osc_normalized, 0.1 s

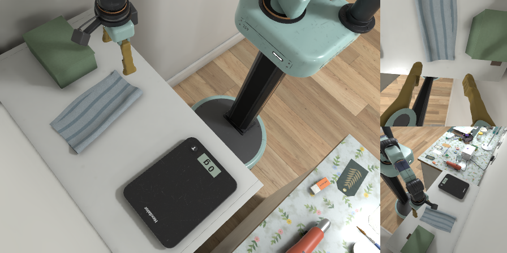R 429 -158 127, 1 -1 -100, -16 -99 1, 88. Camera 658 249 728, -35 -25 -90, -74 66 11

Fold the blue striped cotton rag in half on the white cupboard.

[0.000, 0.002, 0.009, 0.000, 0.002, 0.013, -1.00]
